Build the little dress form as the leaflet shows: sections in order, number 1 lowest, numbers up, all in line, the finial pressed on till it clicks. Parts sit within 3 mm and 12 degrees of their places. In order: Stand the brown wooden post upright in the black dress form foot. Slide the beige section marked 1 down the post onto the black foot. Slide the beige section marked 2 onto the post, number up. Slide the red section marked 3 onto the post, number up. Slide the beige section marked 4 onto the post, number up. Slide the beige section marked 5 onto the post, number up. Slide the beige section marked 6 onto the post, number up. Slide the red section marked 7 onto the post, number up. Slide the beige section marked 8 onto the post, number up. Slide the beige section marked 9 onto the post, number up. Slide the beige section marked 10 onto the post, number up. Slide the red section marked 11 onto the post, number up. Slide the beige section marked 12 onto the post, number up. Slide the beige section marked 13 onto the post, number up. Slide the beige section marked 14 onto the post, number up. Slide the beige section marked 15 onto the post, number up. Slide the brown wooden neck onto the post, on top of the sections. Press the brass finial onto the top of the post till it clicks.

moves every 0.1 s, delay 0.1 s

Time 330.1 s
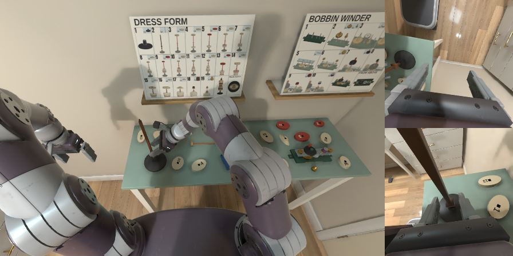C551 R452666354426567493490500600071e516573320 L392642327500600500400500496094e428541285

R519495505500502501500
R517499511500505501500
R510505518500510501500
R501511524500514501500
R496516529500516501500
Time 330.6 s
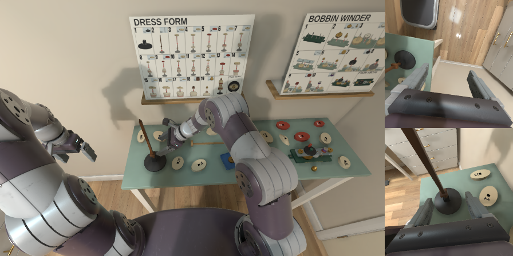C551 R459666360425566499499500600077e520573322 L391642327500600500400500496094e428541285

R493518532501518502500
R493519533501519502500
R493519533501519502500
R493518533502520502500
R493518532502520502500
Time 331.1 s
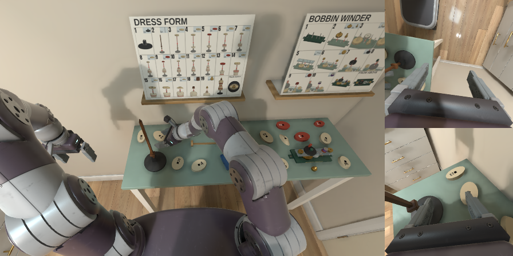C551 R455677379427563526534501594077e515587326 L392642327500600500400500496094e428541285

R494516529502518502500
R495514525502515501500
R497510518502511501500
R498506511501508501500
R499502505
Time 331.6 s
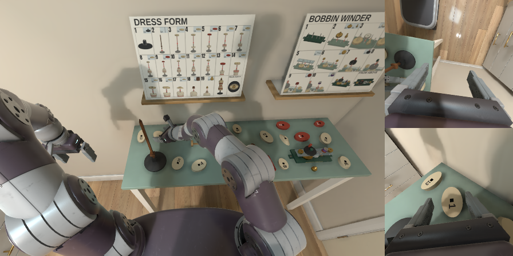C551 R452685393435561546558500581077e511598326 L392642327500600500400500496094e428541285

hold
hold
R500501500
R499504501
R497507503501501500500
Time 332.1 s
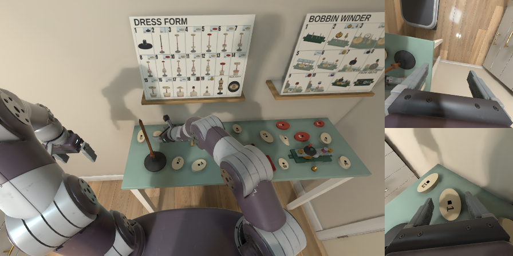C551 R452686394436560548560500580077e511599326 L392642327500600500400500496094e428541285

R496508503
R497507502500501500500
R498505501
hold
hold
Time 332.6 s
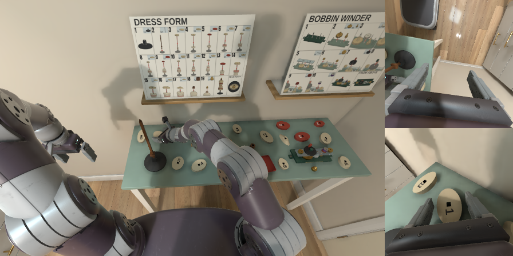C551 R450691395437561549561500579077e509604327 L392642327500600500400500496094e428541285

hold
hold
R501499500500500500476
hold
R501499499
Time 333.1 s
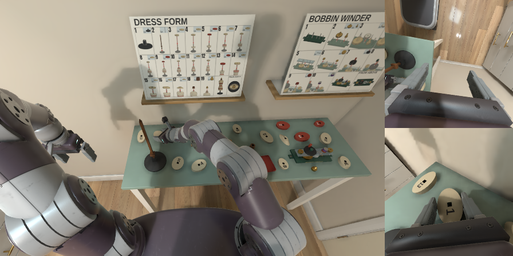C551 R450691396437561549561500579057e509604327 L392642327500600500400500496094e428541285

hold
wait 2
R501496499
R501492498
R504487494500499499500
R507484487499497498500
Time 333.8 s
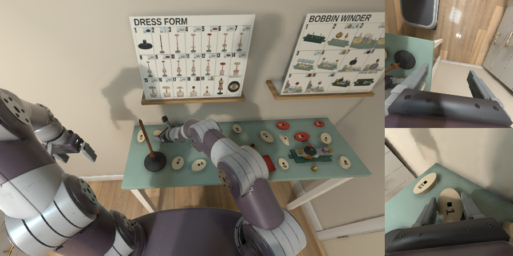C551 R450688395437561548561500579057e510601326 L392642327500600500400500496094e428541285

R512481478497495497500
R516479469496493497500
R520480460495491496500
R522481454493490495500
R521481451493489496500
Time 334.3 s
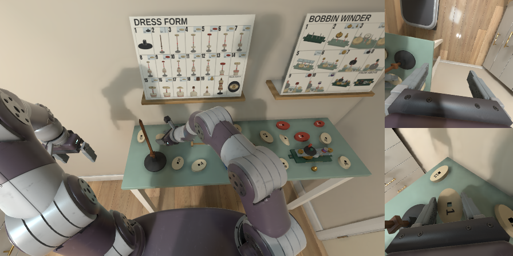C551 R459677377436568536550502587057e515581321 L392642327500600500400500496094e428541285

R520481450493489497500
R517479450493489498500
R514476450494488499500
R510471453495488500500
R505466457495488501500
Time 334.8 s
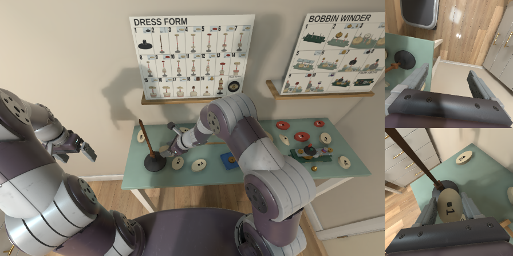C551 R467664351433573516532509594057e522563310 L391642327500600500400500496094e428541285

R499461463496488502500
R494456469497488504500
R490452477499489505500
R487449484501489505500
R485448490502489505500
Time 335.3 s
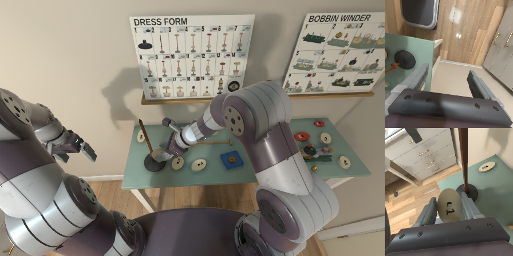C551 R463640336427569500512512599057e526547297 L391642327500600500400500496094e428541286

R484447494503490505500
R485447496504491506500
R486448497505492506500
R489454497505493505500
R492462497505494504500
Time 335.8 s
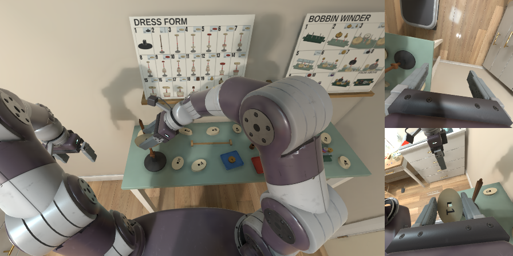C551 R455613334422562493495504600057e530540288 L391642327500600500400500496094e428541286

R495473498504496503500
R497482498502498502500
R499491499
R501497499
hold
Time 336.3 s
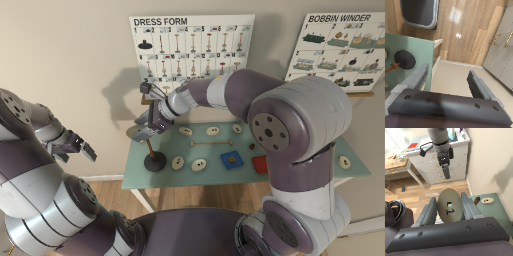C551 R453604334421560493491500600057e531538286 L391642327500600500400500496094e428541286

hold
R500499504
R498499510
R496500520
R494501529
R493501532
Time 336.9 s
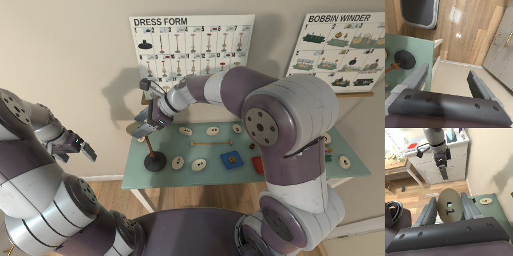C551 R451605341421561492490500600057e528541293 L391642327500600500400500496094e428541286

R493502530
R495502522501501501500
R497503514
R500502506
R501501501
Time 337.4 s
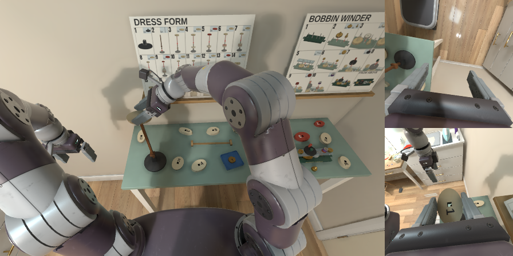C551 R448606353421560493491500600057e525546301 L392642327500600500400500496094e428541285

hold
hold
hold
R501500499
R500501498500500501500
R499503498
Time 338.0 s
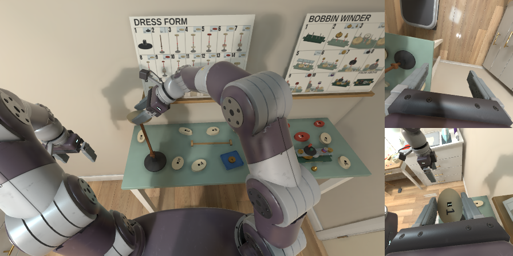C551 R448607353420560493491500600057e524546301 L392642327500600500400500496094e428541285

R500504499
R501504499
R501504499
R501503499
R500502498
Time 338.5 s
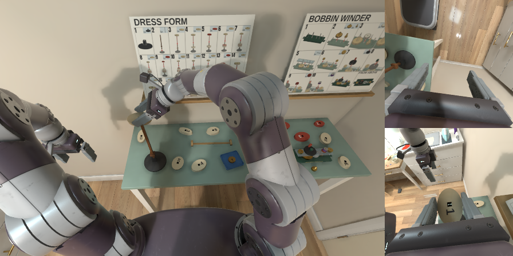C551 R447610353420560493491500600057e524547302 L392642327500600500400500496094e428541285

R500502498
R501502499
R502502499
R502502499
hold
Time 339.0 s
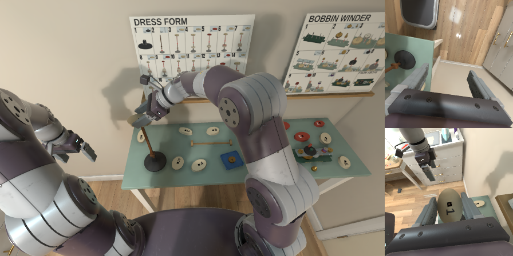C551 R447612353420559493491500600057e524548303 L392642327500600500400500496094e428541285

hold
hold
R502505499
R502512499
R501521499
R501530499
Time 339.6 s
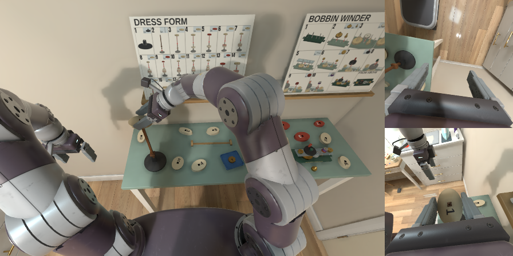C551 R447616353420559493491500600057e523550304 L392642327500600500400500496094e428541285

R501538499
R502543499
R502546498
R502546499
R502546499
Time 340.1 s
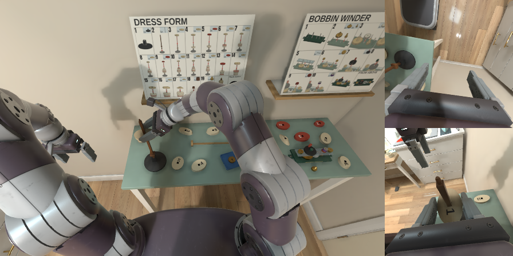C551 R447639353420559493491500600057e518561313 L392642327500600500400500496094e428541285

R502545498
R501543498e490526517 Le500501501
R501540499
R502532499
R502523499
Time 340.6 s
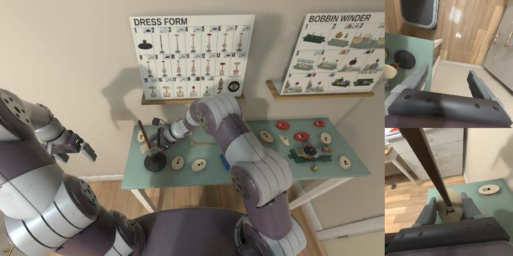C551 R448663353420560493491500600057e514575321 L392642327500600500400500496094e428541285

R501513499
R501505499
hold
hold
hold
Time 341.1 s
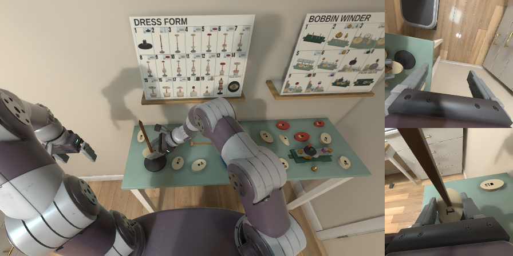C551 R448669353420560493491500600057e513578322 L392642327500600500400500496094e428541285

hold
R500500499
hold
R501501499
R501499499
hold
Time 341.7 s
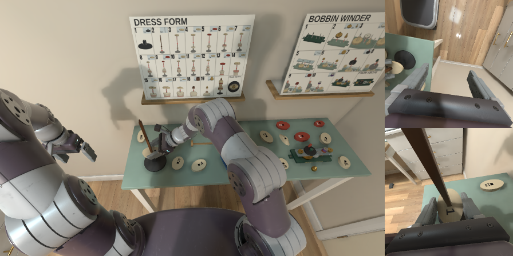C551 R447669353420559493491500600057e513578322 L392642327500600500400500496094e428541285

hold
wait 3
R501499499500500500518
hold
hold
hold
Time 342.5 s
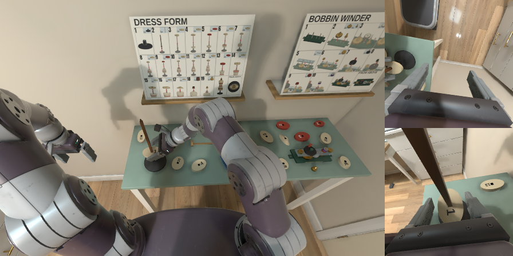C551 R447669353420560493491500600075e513578322 L392642327500600500400500496094e428541285

hold
hold
hold
hold
R505498499500500500503
R510496500
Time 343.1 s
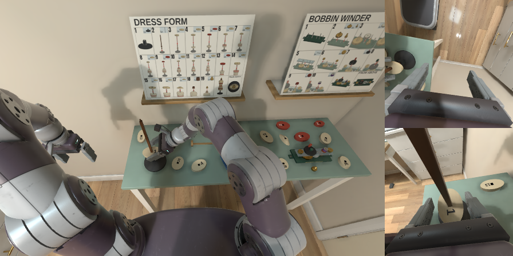C551 R448669353420560493491500600078e514578322 L392642327500600500400500496094e428541285

R516494501
R522492501
R530493503500502500500
R536496505500504500500
R542500508500507500500
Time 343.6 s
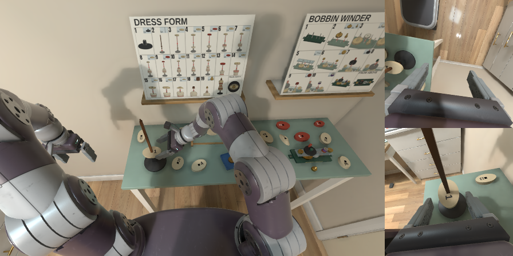C551 R462666355420560496495500600078e522573323 L392642327500600500400500496094e428541285

R547503511500510500500
R550505512499511500500
R552506513499512499500
R553507514500513499500
R553507513500513500500
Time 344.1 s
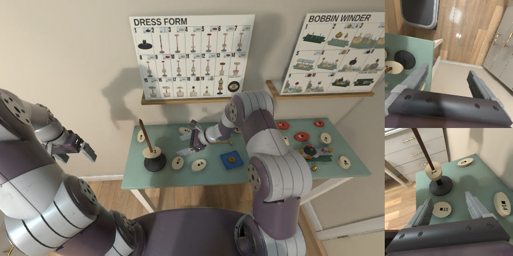C551 R489669362421560513516500599078e539572324 L391642327500600500400500496094e428541285

R554507513500513500500
R554507514500513499500
R553507514500512499500
R553507514500513499500
R554507513500513499500
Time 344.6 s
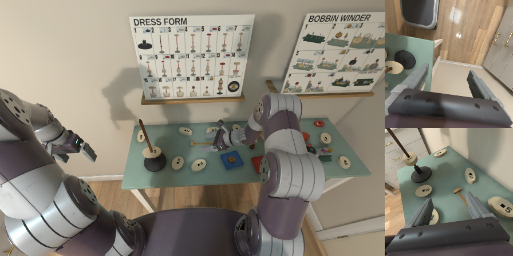C551 R519672370426560532540500592078e557575324 L391642327500600500400500496094e427541285

R554507513500513500500
R554507514500513500500
R554507514500513499500
R554507514500513499500
R554507514500514499500
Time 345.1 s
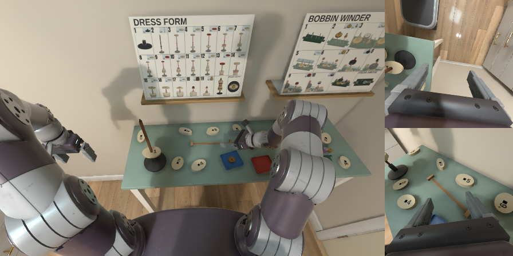C551 R548676378436560548560501580078e573580322 L391642327500600500400500496094e427541285

R555507514500514499500
R555507514500513499500
R555507514500513499500
R555507513500514499500
R555506513500514500500
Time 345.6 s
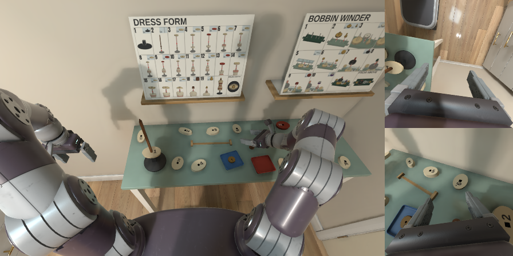C551 R578680385450560562578501563078e586587319 L391642327500600500400500496094e427541285

R554506513500513500500
R552506512501513499500
R547505511501512499500
R535504508500509499500
R522502505500506499500
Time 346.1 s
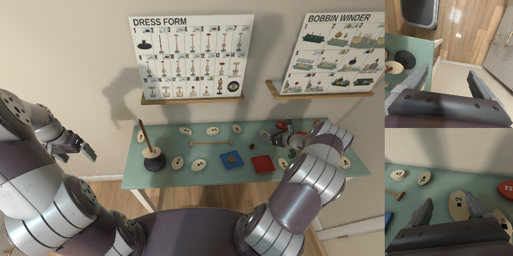C551 R604684391463560571589501546078e595596317 L391641327500600500400500496094e427541285

R510500502
hold
R500499500
hold
R500500499
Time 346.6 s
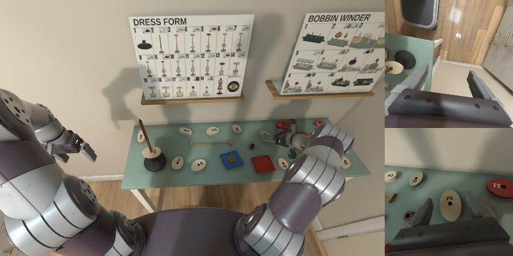C551 R607684392465560572590500543078e596597317 L391641327499600500400499496094e427541285

R500501500500501500500
R499503501
R498506502
R498509503
R497510504500501499500
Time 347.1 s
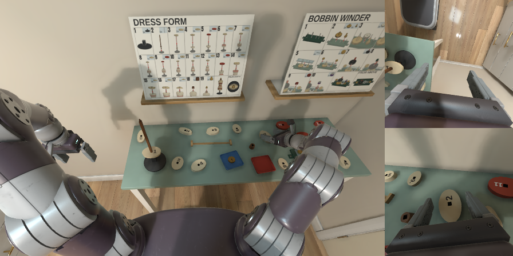C551 R606687393466560572590500543078e596600318 L391641327499600500400499496094e427541285

R497509503
R498507502
R499504501
hold
hold
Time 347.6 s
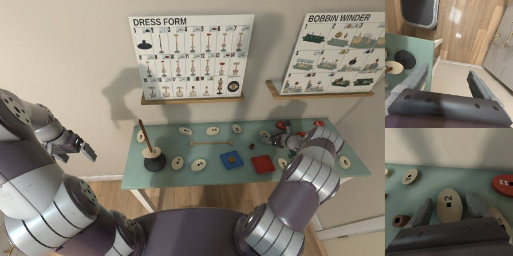C551 R605691395467561572591500542078e595604319 L391641327499600500400499496094e427541285

hold
hold
hold
R499499499
hold
hold
hold
R499498499500500500476
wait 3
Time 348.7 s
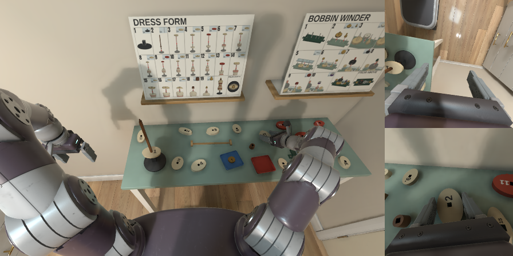C551 R605691395467561572591500542059e595603319 L391641327499600500400499496094e427541285

hold
R500499499501500500495
hold
hold
R499496499
R498493499
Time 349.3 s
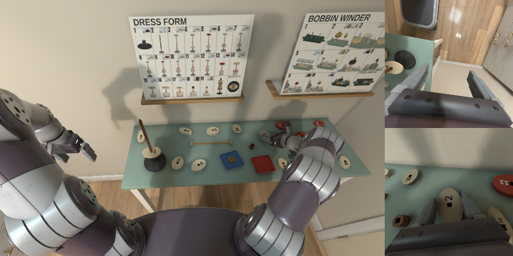C551 R605690394467560573591500542059e595603319 L391641327499600500400499496094e427541285

R494487498500499500500
R489482497500497500500
R480477494500495500500
R470474492500492500500
R461472490500490501500
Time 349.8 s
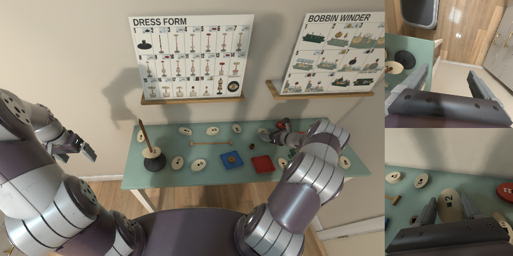C551 R598682393464560571589499546059e592595318 L391641327499600500400499496094e427541285

R455472489500489501500e484467502 Le500501500
R452471488500488501500e482468501
R452471487499487501500
R452472487499487500500
R451472487500487501500
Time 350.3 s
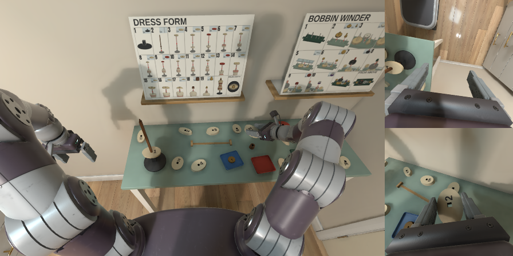C551 R571666386449561561576499565059e580574317 L391642327499600500400499496094e427541285

R451472487500487501500
R452472487500487501500
R452471486500487501500
R452471486500487501500
R452472486500487501500
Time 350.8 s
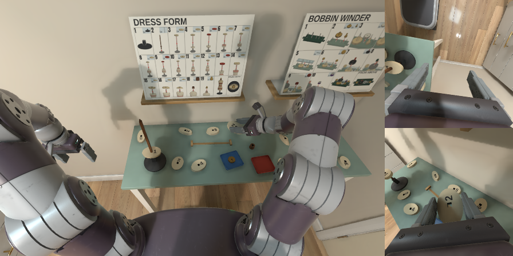C551 R545651380436560547559499581059e566561314 L391642327499600500400499496094e427541285

R453472487500487501500
R453472487500487500500
R453471486500488500500
R453471486500488501500
R453472486500487501500
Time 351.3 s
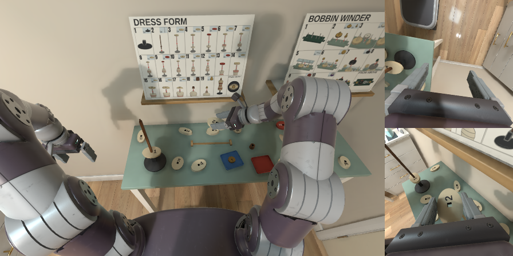C551 R522637373428561534542499591059e555553309 L391642327499600500400499496094e428541285

R454471487500487501500
R454471486500488501500
R454472486500488501500
R454471486500487501500
R454471487500487501500
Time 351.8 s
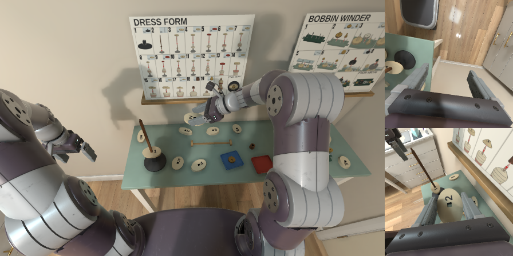C551 R493621366422561514517499599059e542545302 L391642327499600500400499496094e428541285

R454472486500488501500
R455472486500489501500
R455473487500489501500
R455477487500490501500
R456481488500493501500
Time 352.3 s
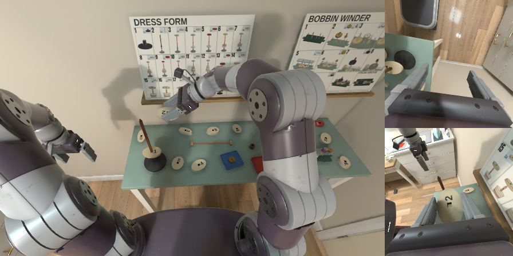C551 R468607359421561497496500600059e533544301 L391642327499600500400499496094e428541285

R459487488500495501500
R464494489500497501500
R471499492
R478503494
R485504496
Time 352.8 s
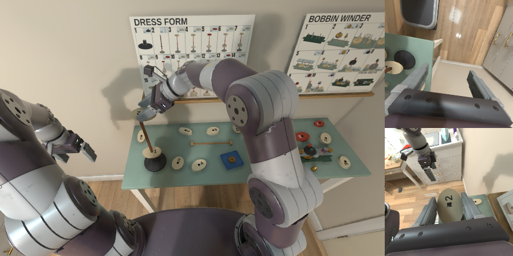C551 R450605354421560493491500600059e525546301 L392642327500600500400500496094e428541285

R492505497
R498504498
R501502499
R501500499
hold
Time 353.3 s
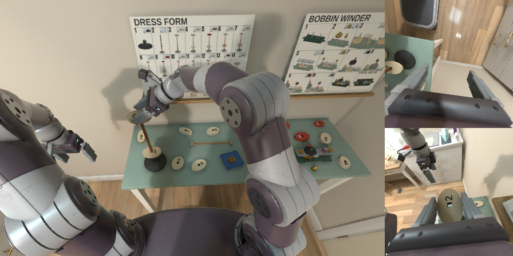C551 R447607354420560493492500600059e524547302 L392642327500600500400500496094e428541285

hold
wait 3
R503499499
hold
hold
hold
